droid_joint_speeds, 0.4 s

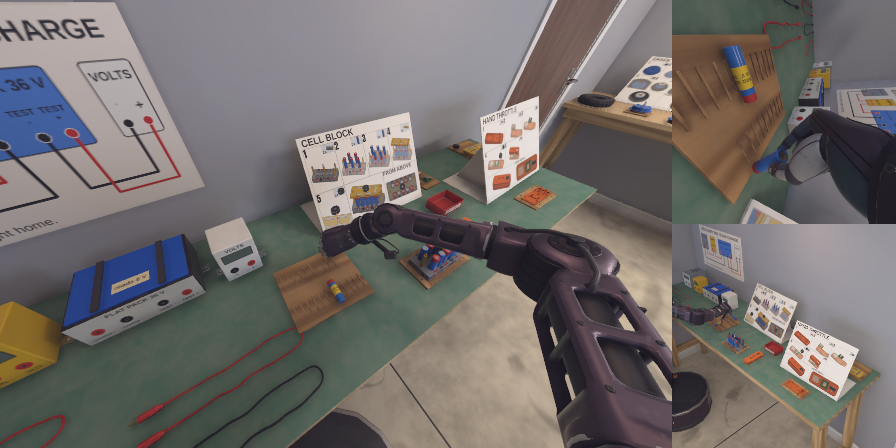R joints 82 24 -98 88 118 -34 -100, 505 98 60, 48 41 -78, -65 76 0, 7, tips 13 24 104, 13 52 106, 5 36 60, -8 34 53, -18 33 48. Torso joints 652. Base. Camera 132 13 526, 70 12 -70, 17 -99 0

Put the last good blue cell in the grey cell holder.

[0.02, 0.01, 0.01, 0.01, 0.00, -0.02, 0.01, 1.00, 0.003, 0.020, -0.007, 0.005, -0.014, -0.004, 0.000, 0.000, -0.007, 0.000, 0.001, -0.006, 0.002, 0.001, -0.004, 0.000, 0.000, 0.000, 0.000]
